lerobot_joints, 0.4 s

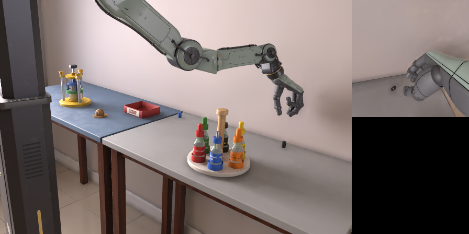R joints 8 46 49 -15 -61 26, 845 -143 159, -1 0 -100, 85 -52 -1, 23, tips 20 35 148, 31 78 150, 8 77 150, -13 49 80. Torso joints 744. Base. Camera -277 -937 561, 56 77 -32, 82 -58 4
{"j1.pos": 8.4, "j2.pos": 45.6, "j3.pos": 48.9, "j4.pos": -15.4, "j5.pos": -61.4, "j6.pos": 26.1, "grip.pos": 20, "thumb_x.pos": 19.7, "thumb_y.pos": 35.1, "thumb_z.pos": 148.4, "index_x.pos": 30.7, "index_y.pos": 77.5, "index_z.pos": 149.9, "middle_x.pos": 8.3, "middle_y.pos": 77.3, "middle_z.pos": 149.7, "ring_x.pos": -13.3, "ring_y.pos": 48.6, "ring_z.pos": 79.7, "t1.pos": 744.5, "forward.pos": 0.0, "left.pos": 0.0, "turn_left.pos": 0.0}

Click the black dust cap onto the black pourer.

{"j1.pos": 8.7, "j2.pos": 48.6, "j3.pos": 41.6, "j4.pos": -15.9, "j5.pos": -56.5, "j6.pos": 27.0, "grip.pos": 20, "thumb_x.pos": 19.9, "thumb_y.pos": 34.5, "thumb_z.pos": 148.5, "index_x.pos": 30.6, "index_y.pos": 77.9, "index_z.pos": 149.6, "middle_x.pos": 8.3, "middle_y.pos": 77.7, "middle_z.pos": 149.6, "ring_x.pos": -13.2, "ring_y.pos": 48.4, "ring_z.pos": 79.4, "t1.pos": 744.5, "forward.pos": 0.0, "left.pos": 0.0, "turn_left.pos": 0.0}
